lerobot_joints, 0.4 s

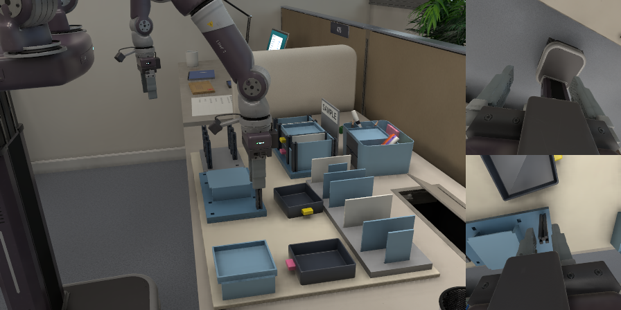R joints 21 74 9 66 0 32 -18, 513 -363 101, 0 0 -100, -5 -100 0, 28. L joints 19 28 41 117 -1 -6 -9, 290 268 176, -1 0 -100, 17 -99 0, 94. Torso joints 836. Base. Camera 313 -1225 534, 16 91 -39, 98 -19 -5
{"right_j1.pos": 21.1, "right_j2.pos": 73.8, "right_j3.pos": 9.2, "right_j4.pos": 65.5, "right_j5.pos": 0.0, "right_j6.pos": 31.6, "right_j7.pos": -18.4, "right_grip.pos": 30, "left_j1.pos": 19.3, "left_j2.pos": 28.2, "left_j3.pos": 41.1, "left_j4.pos": 116.6, "left_j5.pos": -0.7, "left_j6.pos": -5.7, "left_j7.pos": -8.8, "left_grip.pos": 100, "t1.pos": 836.3, "forward.pos": 0.0, "left.pos": 0.0, "turn_left.pos": 0.0}

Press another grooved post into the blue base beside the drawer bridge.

{"right_j1.pos": 20.9, "right_j2.pos": 70.8, "right_j3.pos": 9.6, "right_j4.pos": 67.9, "right_j5.pos": 0.0, "right_j6.pos": 31.9, "right_j7.pos": -18.2, "right_grip.pos": 30, "left_j1.pos": 19.4, "left_j2.pos": 28.2, "left_j3.pos": 41.1, "left_j4.pos": 116.6, "left_j5.pos": -0.7, "left_j6.pos": -5.8, "left_j7.pos": -8.8, "left_grip.pos": 100, "t1.pos": 836.3, "forward.pos": 0.0, "left.pos": 0.0, "turn_left.pos": 0.0}
